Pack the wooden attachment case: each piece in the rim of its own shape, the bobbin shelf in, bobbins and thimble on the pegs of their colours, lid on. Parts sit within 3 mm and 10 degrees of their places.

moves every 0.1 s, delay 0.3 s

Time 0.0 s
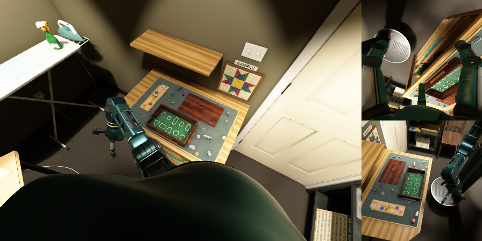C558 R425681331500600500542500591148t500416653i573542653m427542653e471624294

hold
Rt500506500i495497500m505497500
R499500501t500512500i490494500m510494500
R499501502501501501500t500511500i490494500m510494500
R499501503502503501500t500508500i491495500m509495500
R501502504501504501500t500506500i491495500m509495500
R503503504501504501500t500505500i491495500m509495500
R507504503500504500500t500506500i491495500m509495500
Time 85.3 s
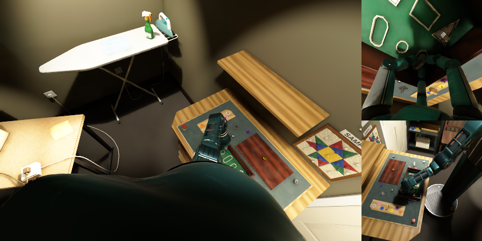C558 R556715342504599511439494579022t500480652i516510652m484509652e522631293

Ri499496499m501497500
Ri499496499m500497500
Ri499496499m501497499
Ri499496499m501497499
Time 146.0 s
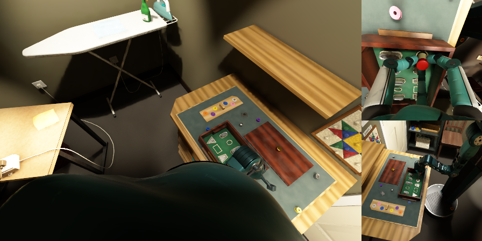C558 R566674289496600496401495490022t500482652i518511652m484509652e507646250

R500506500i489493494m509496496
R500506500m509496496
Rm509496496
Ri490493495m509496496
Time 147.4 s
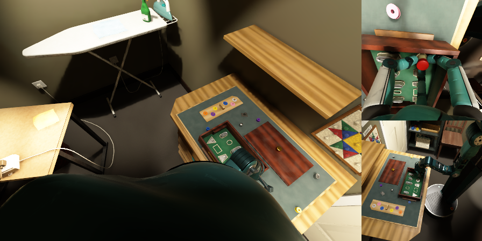C558 R566678289497600498401497490024t500481652i519511652m483510652e505646248

R501486500t500497500i503502500m497502500
R504474500500501500500t500496500i502501500
R511466500500502499500m498501500
R526474500500504498500m498501500
R541487500499505497500
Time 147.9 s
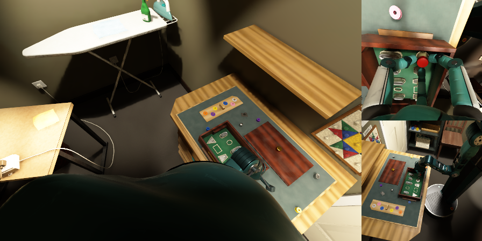C558 R566674289497600498401497490030t500478652i522513652m480511652e506646248

R554495500499506496500
R561499500500506495500
R563500499501505495500
R564500499501504494500
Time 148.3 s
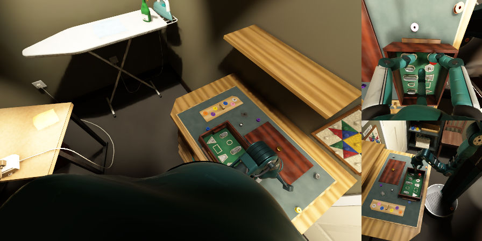C558 R579664289501600498400501496034t500475652i522513652m478513652e516645256

R564500499500504494500
R564500500500503494500
R564500500501502493500
R564500500501501493500
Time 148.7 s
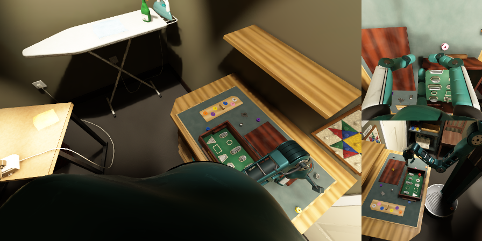C558 R607664289507600498400507504034t500475652i522513652m478513652e532640262

R564500500500501494500
R563501501500500494500
R556504501501500494500
R546509501501500494500
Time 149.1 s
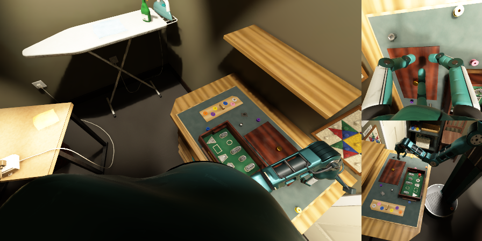C558 R635664288514599498401515507034t500475652i522513652m478513652e549631266

R530521500
R515532501
R504531501
R500521502
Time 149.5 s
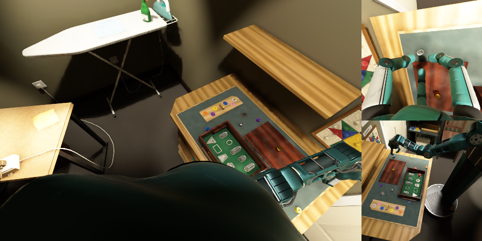C558 R657667288521598498402521507034t500475652i522513652m478513652e565617269

R499510501
R499504501
hold
hold
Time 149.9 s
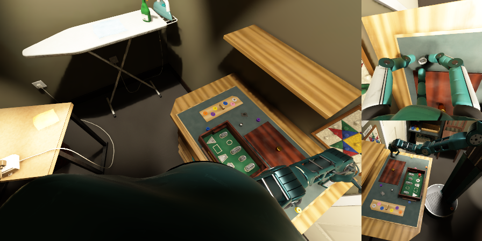C558 R660678289521598498403522507034t500475652i522513652m478513652e569612270

hold
R499502501500499499500t500501500i499500500
R499505501500498499500t500503499i495497498m504498499
R499508501t500501500i498499500m501499500
R500508501500499500500i499499500
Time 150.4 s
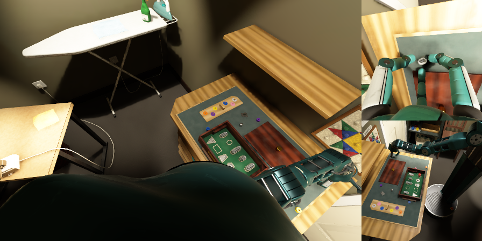C558 R660678289522598498403522507034t500475652i522513652m478513652e569612270

R500507501t500503499i496498498m504498498
R500505500t500499500i501500500m499500500
Rt500502499i497498499m503498499
Rt500504499i494496498m506496498
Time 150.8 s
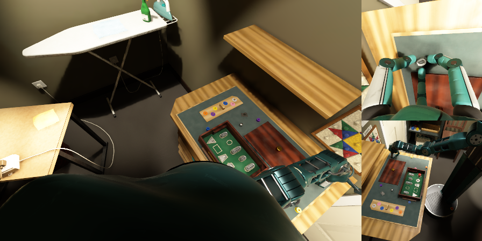C558 R659681289523597499403523505030t500477652i520511652m480512652e569612270

R500500500t500507497i491495496m509495496
Rt500498502i503502502m498501502
Rt500497501i503502502m497502502
Rt500501500i498499500m502499500
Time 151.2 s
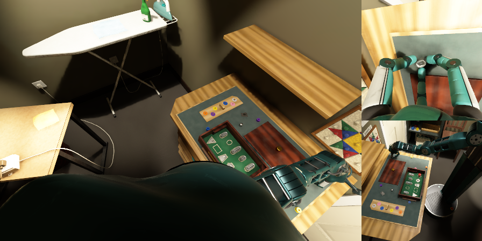C558 R659682289523597499403523505023t500479651i516509651m483510650e569612270

R500501500t500506498i493496497m507496497
Ri492496497m507496497
R500501500t500498501i502501501m498501501
Rt500501500i499499500m502499500
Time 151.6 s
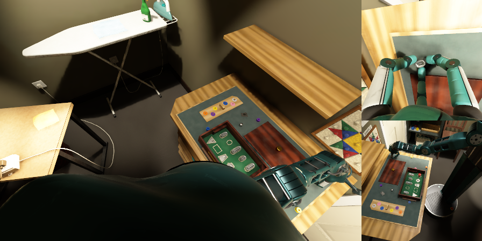C558 R659683289523597499403523505023t500479651i516509651m483510651e569611270

Rt500503498i496498498m504497498
Rt500504498
R500499500t500504499i495497498m505497498
R500498500t500504499
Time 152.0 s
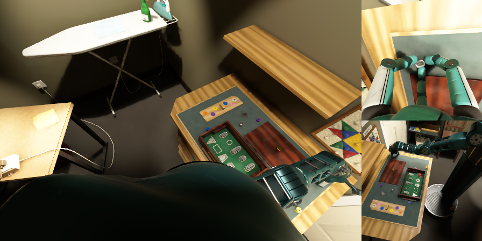C558 R660683289523597499403523505020t500479652i515508651m485509651e570611270

R500497500
R500495500t500505498m505497498
R500495500
R500496500
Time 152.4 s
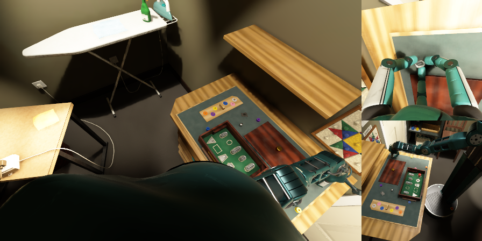C558 R660683289523597499403523505018t500480651i513508651m486508651e570611270

hold
R500499500
hold
hold
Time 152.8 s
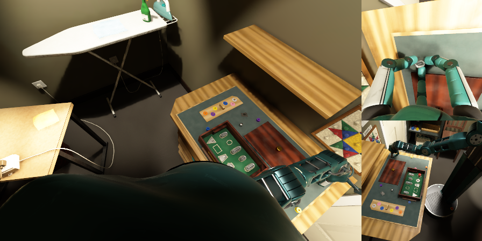C558 R660681289523597499403523505017t500481651i513508651m486508651e569612270

R496493502
R491486504500502500500
R482476508501504500500
R472467513501506500500
R461468517501507500500
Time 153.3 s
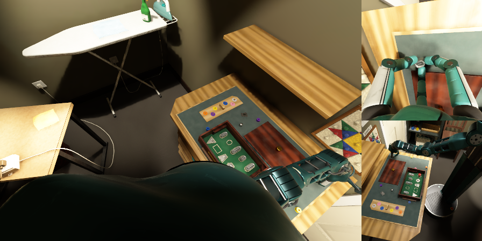C558 R658679290523597499403523505017t500481651i513508651m486508651e568614270

R450476522502509501500
R443487525502511502500
R442495526502511502500i496497498m505496497
R441499527501510502500i496497498m505496497
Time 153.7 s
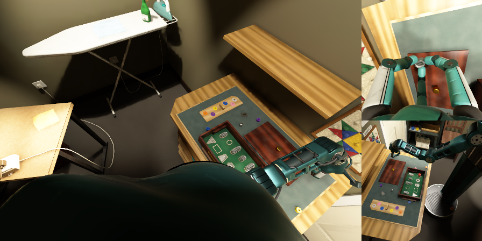C558 R645666296523597499404523515017t500481651i513508651m486508651e557623271

R441500526501509501500i496497498m504496497
R442500526501509501500i496497498m504496497
R442501526501508502500i497497498m504496498
R441501527502507501500i497497498m504496498
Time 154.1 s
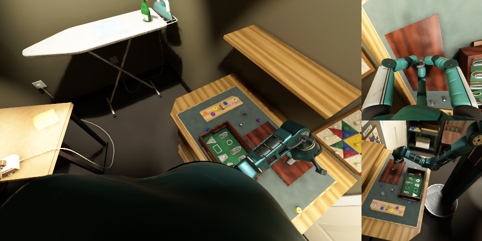C558 R620664307522598499407521530017t500481651i513508651m486508651e543632274

R441501527502506500500i497497498m504496498
R442500526502506500500i497497498m504496497
R442500526503505499500i497497498m504496497
R445502524504504499500i497497498m504496497
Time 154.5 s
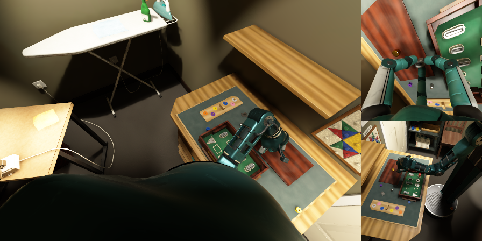C558 R594664317522598499411520541017t500481651i513508651m486508651e530636277

R452505521504503500500i497497498m504496498
R466515516500502502500i497497498m504496498
R481529510496501504500i497497498m504496498
R492532505495500505500i497497499m504495498
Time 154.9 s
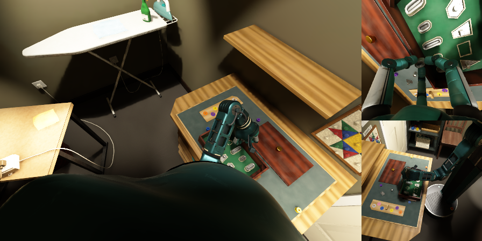C558 R570664328524597503414519548017t500481651i513508651m486508650e519638279

R498523502i497497499m504495498
R500513500499500501500i497496498m504495498
R500506499i497496498m504495498
Ri497496498m504495498
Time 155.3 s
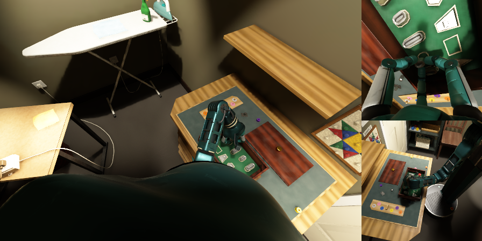C558 R562675331519598498414518548018t500481651i514508651m486508651e516638280

Ri497496498m504495497
Ri497496498m504495497
Ri497496498m504495497
Ri497496498m504495498
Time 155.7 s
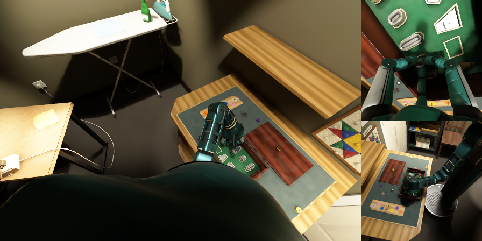C558 R563678331519598497414518548017t500481651i513508651m486508651e516638280

R500500500i497496498m503495498
Ri497496499m504495498
Ri497496498m504495497
Ri497496498m504495497
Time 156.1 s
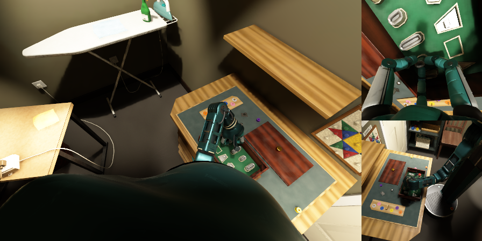C558 R562678331519598497414518548017t500481651i513508651m486508651e516638280

Ri497496498m504495497
Ri497496498m503495498
Ri497496498m503495498
Ri497496498m503495498
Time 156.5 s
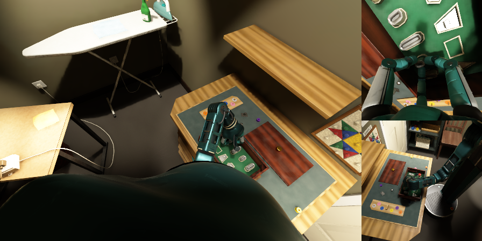C558 R563678331519598497414518548017t500481651i513508651m486508651e516638280

Ri497496498m504495498
Rt500505498i498496498m503495498
Ri498496499m504495498
R500500500499500501500i498496498m504495497
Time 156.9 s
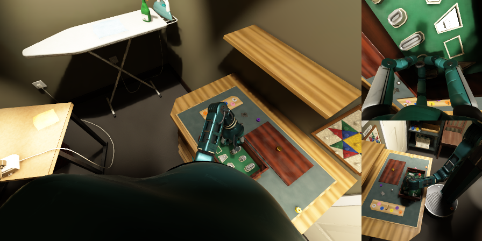C558 R563678331519598497414518548017t500481651i513508651m486508651e516638280

R500501500498500503500i497496498m504495497
R500503500498500504500i497496498m503495497
R500505500i497496498m503495498
R500505501i498496498m503495498
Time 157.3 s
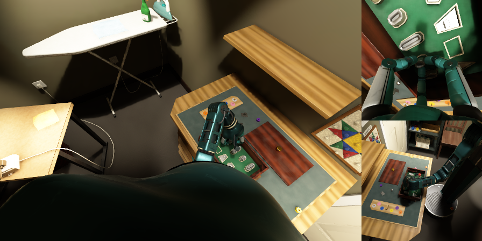C558 R562678331518598496414517548017t500481651i513508651m486508651e516638281

R500504500i498496498m503495498
R499503500i498496499m504495498
Ri498496499m504495498
Ri498497499m503495498
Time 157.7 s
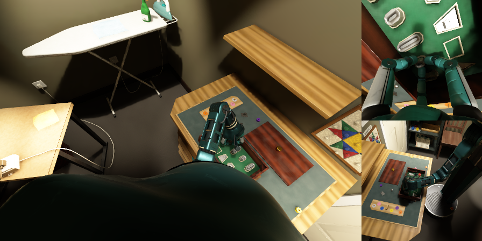C558 R562680331515599495413515547018t500481651i513508651m486508651e517638281

Ri497496499m503495498
Ri497496498m503495498
Ri497496498m503495498
Ri498496498m503495498
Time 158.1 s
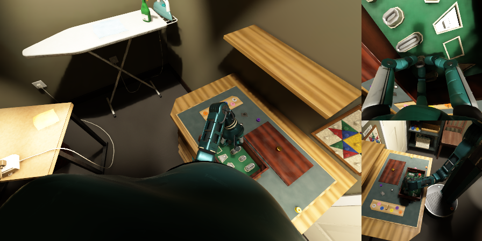C558 R562680331515599495413515547017t500481651i514508651m486508651e517638281

Rt500503499i499498499m502497499
R501501500t500501500i500500501m501500500
Rt500499500i501500500m499501500
R500500500t500498500i501501500m498501500
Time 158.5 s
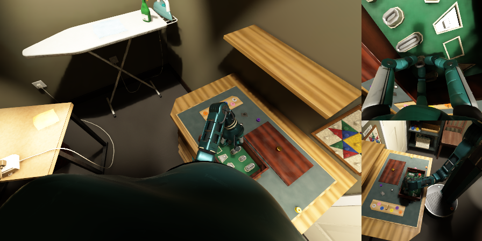C558 R562680331515599495413515547017t500481651i513508651m486508651e517638281

R500497500t500498499i502501499m497501500
R501491500t500497500i503502500m497501500
R504479505501499500500i506503500m496502500
R508464512502497500500t500498501i505503501m496502501
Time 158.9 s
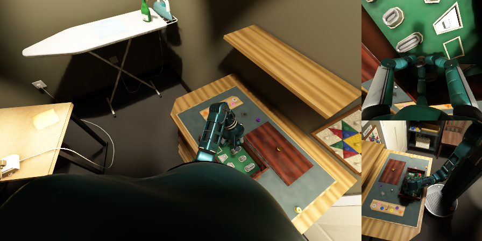C558 R562680331515599495413515547021t500479652i515508652m484509651e517638281

R516461523504493500500i504502501m496502501
R525471535505489500500t500499501
R532483544506487499500m498501501
R535493549507486498500t500499500i501501500
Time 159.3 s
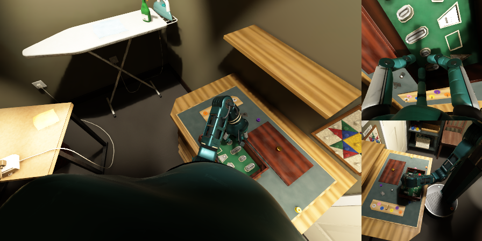C558 R565669335515599498412514545030t500476652i520511652m480511651e518636284

R536499550508485498500
R536500551508485498500
R534502547508486497500
R529506540507488497500
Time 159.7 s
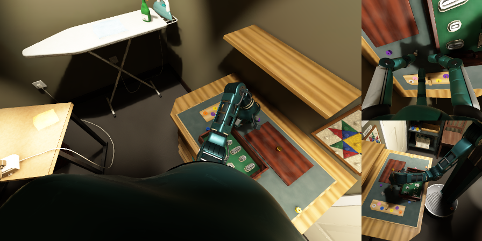C558 R578663355515598509405512528033t500475652i521512652m478513652e526628295

R521516530506491497500
R512529518504495498500
R505533507502498499500
R501525502
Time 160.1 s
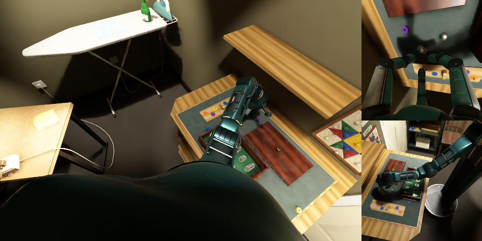C558 R592664374515596521401513510034t500474652i522513652m478513653e534617304

R499514500
R499506500
hold
hold
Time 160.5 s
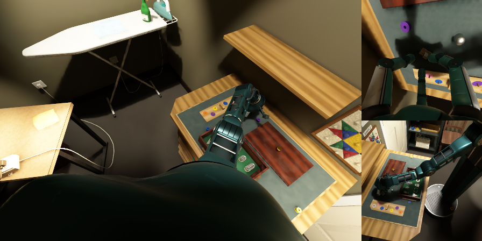C558 R594676377516596524401514507034t500474652i522513652m478513653e537613307

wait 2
R499503500500499500500t500505500i496498500m505497500
R498507500
R498510500500499500500t500505500i496498500m505497500
R499510500t500504500i496498500m504498500
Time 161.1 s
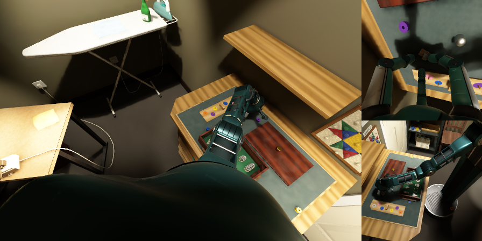C558 R594676377516596524401514507034t500474652i522513652m478513653e537613307

R500508500t500502499i497498499m503498498
R500506500t500505498i493496497m508496496
Rt500501500i499500500m501499500
Rt500503499i497498499m503498499
